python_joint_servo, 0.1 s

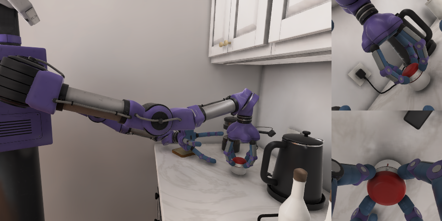R joints 66 12 35 50 -119 -136, 801 -392 980, 9 6 -99, -97 23 -7, 56, tips 0 -36 178, 36 0 179, 0 39 179, -40 0 178. L joints 56 -19 15 123 -73 -7, 762 -246 1045, 25 -95 20, -97 -26 -1, 195, tips 0 110 179, 110 0 179, 0 -110 179, -110 0 179. Camera 30 -904 1350, 57 80 -18, 82 -57 3
right.servo_j([1.156, 0.211, 0.604, 0.872, -2.085, -2.369])
right.gripper.move(0.056)
right.move_thumb(0.000, -0.036, 0.178)
right.move_index(0.036, 0.000, 0.179)
right.move_middle(0.000, 0.039, 0.179)
right.move_ring(-0.040, 0.000, 0.178)
left.servo_j([0.971, -0.334, 0.260, 2.144, -1.281, -0.122])
left.gripper.move(0.195)
left.move_thumb(0.000, 0.110, 0.179)
left.move_index(0.110, 0.000, 0.179)
left.move_middle(0.000, -0.110, 0.179)
left.move_ring(-0.110, 0.000, 0.179)

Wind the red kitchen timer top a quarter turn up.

right.servo_j([1.090, 0.175, 0.733, 0.924, -2.180, -2.267])
right.gripper.move(0.041)
right.move_thumb(0.000, -0.025, 0.174)
right.move_index(0.021, 0.002, 0.173)
right.move_middle(0.001, 0.019, 0.171)
right.move_ring(-0.024, 0.000, 0.172)
left.servo_j([0.969, -0.334, 0.263, 2.142, -1.280, -0.121])
